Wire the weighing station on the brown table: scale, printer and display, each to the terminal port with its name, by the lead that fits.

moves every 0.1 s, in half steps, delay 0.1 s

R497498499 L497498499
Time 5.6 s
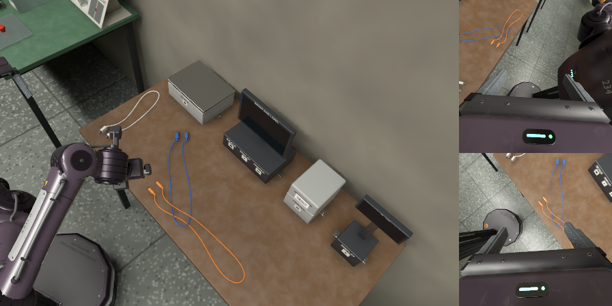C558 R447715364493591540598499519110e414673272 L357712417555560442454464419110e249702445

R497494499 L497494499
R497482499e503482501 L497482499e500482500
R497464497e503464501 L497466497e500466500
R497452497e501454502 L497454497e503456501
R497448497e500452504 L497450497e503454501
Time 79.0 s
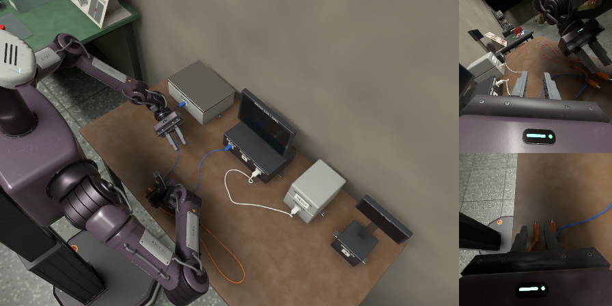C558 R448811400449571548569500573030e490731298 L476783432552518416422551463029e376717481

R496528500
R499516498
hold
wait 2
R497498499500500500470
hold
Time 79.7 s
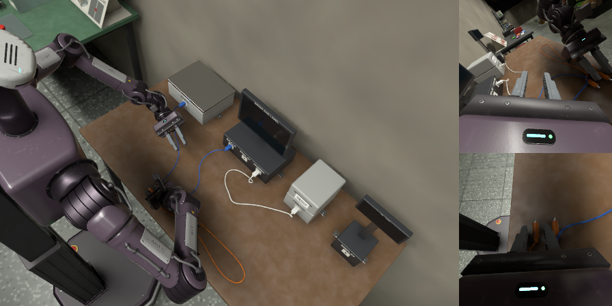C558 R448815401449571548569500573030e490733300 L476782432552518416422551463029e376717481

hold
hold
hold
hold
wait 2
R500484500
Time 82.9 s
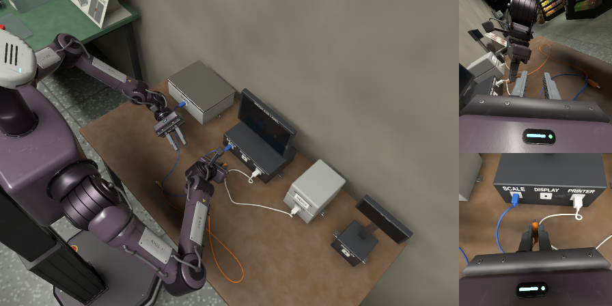C558 R519798422544571555578500437011e489736304 L477782432552518416422551463029e376717481

R562530535499522498500
R544526534
R525514524
R508504510502500499500
hold
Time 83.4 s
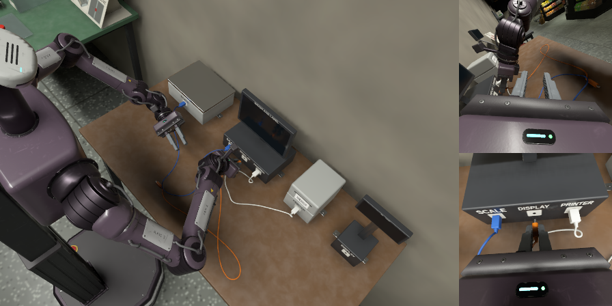C558 R532805431552571548569499427011e488742318 L477783432552518416422551463029e376716481

hold
hold
R507498506
R514496512501500502500
R514496512
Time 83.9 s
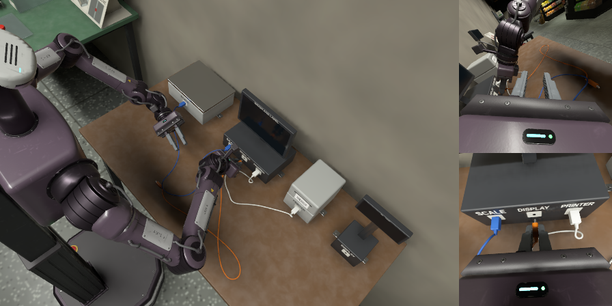C558 R533805431551571549569500427011e489742318 L476782432552518416422551463029e376717481

R508498510
R507496506
R509494505
hold
hold
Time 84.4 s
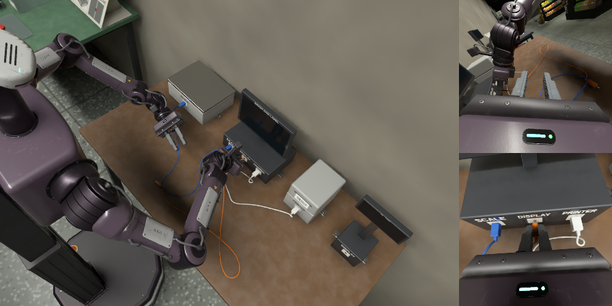C558 R535805433550572549569500428011e489743321 L476782431552518416422551463029e376717481

R509492505
R515490509503502497500
R518488512
R521486513
R521488513505504496500
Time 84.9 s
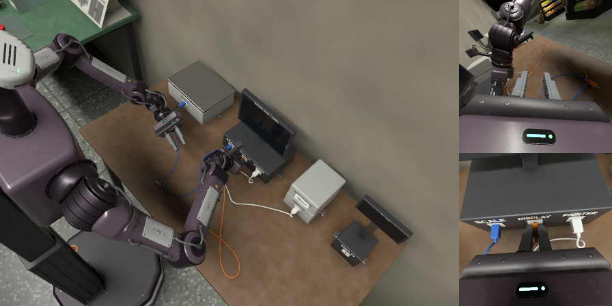C558 R536805434550572548569500428011e489743322 L476782431552518416422551463029e376717481

R514490507
R504494500503502497500
R496500495501500497500
R493502494
L497498499500500500500
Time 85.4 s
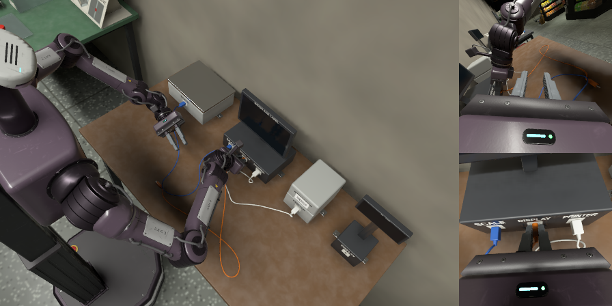C558 R537805435551571549569500427011e489743322 L477783432552518416422551463029e376717481

hold
hold
R494502496498498501520
hold
hold
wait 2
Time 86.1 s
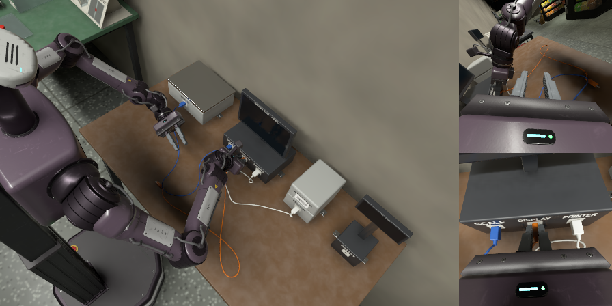C558 R537805435551570549569500428011e489742322 L477783432552518416422551463029e376717481

hold
R498494496 L497498499
R489472489
R476450480
R458438472500490500500
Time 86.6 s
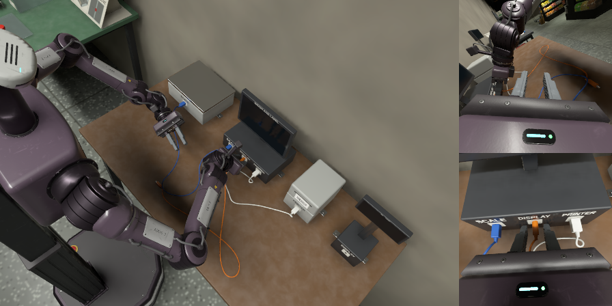C558 R534801433551571549569500428031e490741318 L477783432552518416422551463029e376717481

R443442467500478500500
R438462470501468502500
R438486476501464502500
R440498482500462500500
R440500482500462500500
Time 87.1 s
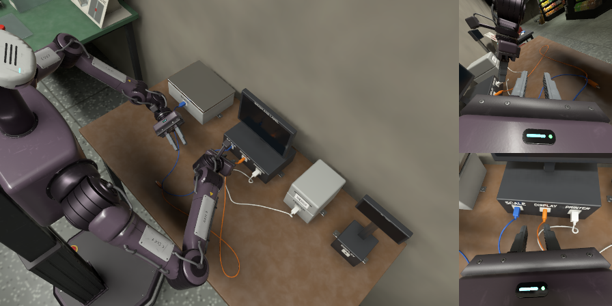C558 R521791426539571559583500445031e491735306 L476782432552518416422551463029e376717481

R440500482501462502500
R440500482501462502500
R442498481500462500500
R441500479500462500500
R441500479500462500500
